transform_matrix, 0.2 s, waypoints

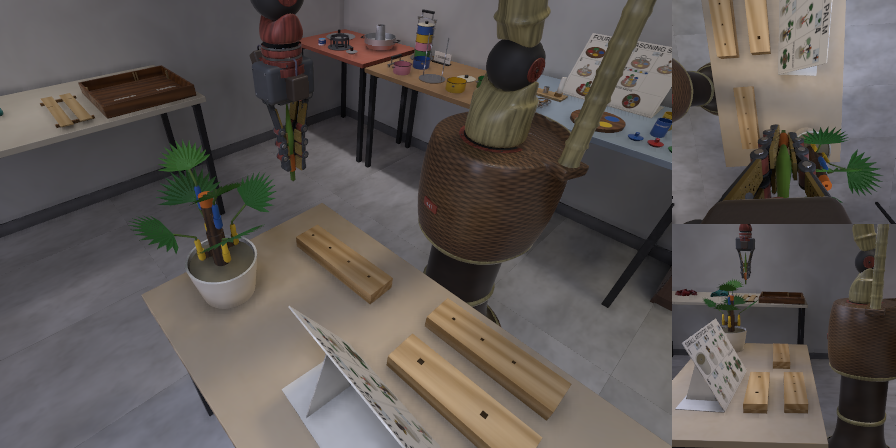R 628 89 464, 0 1 -100, 95 31 0, 12. Camera 797 706 827, -30 -71 -64, -92 39 0
matrix: -0.314 0.950 -0.003 0.628 0.950 0.314 0.007 0.089 0.008 -0.001 -1.000 0.464; gripper: 0.012

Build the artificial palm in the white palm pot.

matrix: -0.314 0.950 0.004 0.682 0.950 0.314 0.001 0.043 0.000 0.004 -1.000 0.474; gripper: 0.008
